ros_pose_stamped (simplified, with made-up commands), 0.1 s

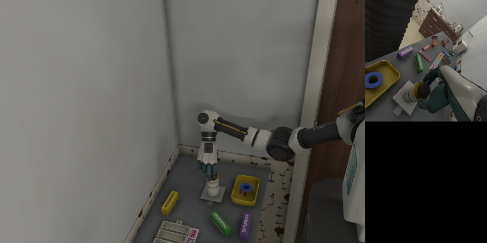R 509 -292 927, 0 0 -100, -18 98 0, 43, tips 15 18 124, 24 75 125, 6 76 125, -10 40 66, -21 39 60. Base. Camera 232 737 1932, 29 -77 -57, -95 -31 -7
pose: {position: {x: 0.5094, y: -0.2925, z: 0.9269}, orientation: {x: 0.091, y: -0.996, z: 0.000, w: 0.000}}
gripper: {position: 0.0428}
thumb: {thumb_x: 0.0149, thumb_y: 0.0177, thumb_z: 0.1240}
index: {index_x: 0.0235, index_y: 0.0754, index_z: 0.1254}
middle: {middle_x: 0.0059, middle_y: 0.0755, middle_z: 0.1252}
ring: {ring_x: -0.0099, ring_y: 0.0402, ring_z: 0.0658}
little: {little_x: -0.0211, little_y: 0.0392, little_z: 0.0597}
base: {forward: 0.0000, left: 0.0000, turn_left: 0.000}

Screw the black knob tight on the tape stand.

pose: {position: {x: 0.5097, y: -0.2923, z: 0.9268}, orientation: {x: 0.091, y: -0.996, z: 0.000, w: 0.000}}
gripper: {position: 0.0205}
thumb: {thumb_x: 0.0148, thumb_y: 0.0297, thumb_z: 0.1240}
index: {index_x: 0.0235, index_y: 0.0634, index_z: 0.1254}
middle: {middle_x: 0.0059, middle_y: 0.0636, middle_z: 0.1251}
ring: {ring_x: -0.0099, ring_y: 0.0402, ring_z: 0.0659}
little: {little_x: -0.0208, little_y: 0.0393, little_z: 0.0597}
base: {forward: 0.0000, left: -0.0001, turn_left: 0.000}
